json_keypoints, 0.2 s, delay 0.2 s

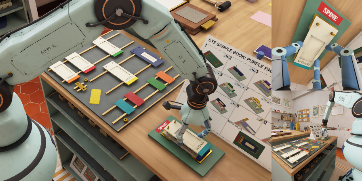R 441 -332 48, 2 0 -100, 100 2 2, 64, tips 0 -51 146, 29 18 146, -30 18 146. Base. Camera -174 -639 880, 53 48 -70, 70 -72 3
{"arm": {"points": [439.1, -332.4, 167.8, 399.1, -333.1, 47.0, 483.3, -331.6, 48.5], "thumb": [0.0, -51.1, 146.4], "index": [29.4, 18.0, 146.3], "middle": [-29.6, 17.9, 146.3]}, "base": [0.0, 0.0, 0.000]}

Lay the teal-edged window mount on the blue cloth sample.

{"arm": {"points": [438.8, -332.1, 152.2, 406.1, -332.7, 31.6, 475.8, -331.5, 32.9], "thumb": [0.0, -39.7, 145.4], "index": [28.3, 10.3, 145.1], "middle": [-28.9, 10.9, 145.1]}, "base": [0.0, 0.1, 0.000]}
